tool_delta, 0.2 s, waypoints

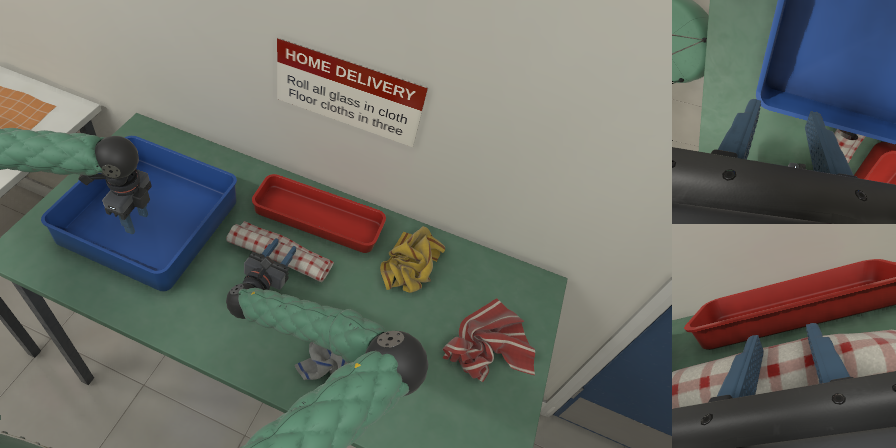R -46 1227 897, 42 10 90, 90 0 -43, 44. L -392 1046 824, 0 100 0, 34 0 94, 46. Camera 2140, 6 78 63, 100 -8 0

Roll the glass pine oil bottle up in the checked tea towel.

R500500511500500500500 L500500500
